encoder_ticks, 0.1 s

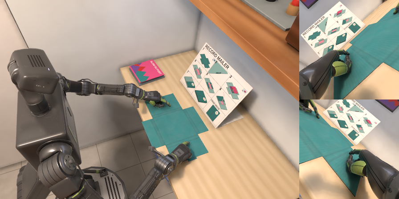R joints 25 33 -32 97 33 -43 9, 570 -156 -15, 32 15 -93, 85 39 36, 0, tips 33 78 95, 29 113 120, 5 40 64, -10 37 59, -22 37 54. L joints 25 35 -34 99 19 -46 28, 574 183 -15, 34 -10 -94, -91 22 -35, 0, tips 33 -78 94, 29 -112 121, 5 -40 64, -10 -37 59, -22 -37 54. Torso joints 423. Base. Camera 226 -638 1062, 22 63 -75, 94 -34 -1
2331,2419,1679,3151,2418,1557,2156,0,33,78,95,29,113,120,5,40,64,-10,37,59,-22,37,54,2327,2441,1661,3177,2267,1523,2363,0,33,-78,94,29,-112,121,5,-40,64,-10,-37,59,-22,-37,54,423,0,0,2048

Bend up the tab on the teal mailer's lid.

2289,2409,1699,3200,2349,1522,2208,0,33,78,94,29,108,123,5,40,64,-10,37,59,-22,37,54,2329,2452,1652,3170,2293,1538,2344,0,33,-79,94,29,-107,122,6,-40,65,-10,-38,58,-22,-37,54,423,0,0,2048
